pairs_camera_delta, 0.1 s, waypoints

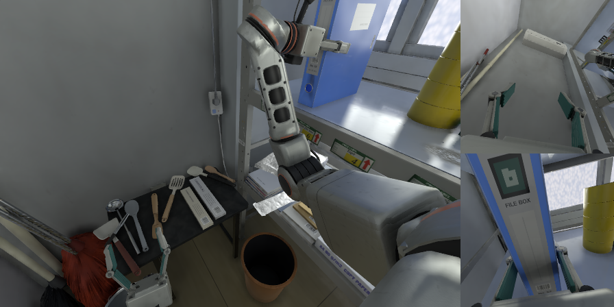R 281 -294 543, 84 -18 52, 53 50 -68, 54. L -239 222 495, -21 -97 -12, 91 -24 33, 104. Head -33 36. Camera 1238, 0 -81 -59

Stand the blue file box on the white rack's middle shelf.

R: position x=+0 y=+0 z=+0 rotation rx=+0.0 ry=-0.2 rz=-0.3 grip=+38 | L: position x=+0 y=+0 z=+0 rotation rx=-0.2 ry=+0.9 rz=-0.2 | head pan=-0.8 tilt=+0.5
